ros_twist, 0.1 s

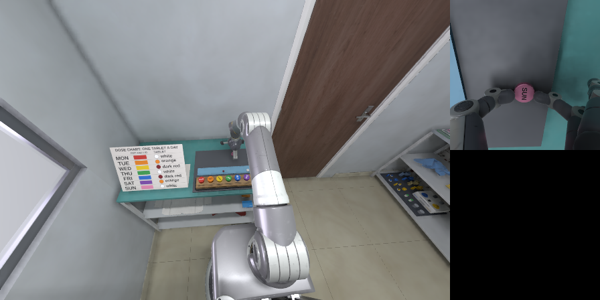R 746 8 21, 5 0 -100, 100 -3 5, 33, tips 0 -30 158, 30 120 161, 0 26 160, -30 120 161. Base. Camera 17 149 920, 65 -6 -76, -10 -100 0

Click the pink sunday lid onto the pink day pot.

twist: {linear: {x: -0.038, y: -0.016, z: 0.091}, angular: {x: 0.00, y: 0.00, z: 0.00}}
gripper: {position: 0.018}
thumb: {thumb_x: 0.000, thumb_y: 0.013, thumb_z: -0.006}
index: {index_x: 0.000, index_y: -0.015, index_z: 0.010}
middle: {middle_x: 0.000, middle_y: 0.000, middle_z: 0.000}
ring: {ring_x: 0.000, ring_y: 0.017, ring_z: -0.015}
cmd_vel: {linear: {x: 0.000, y: 0.000}, angular: {z: 0.00}}
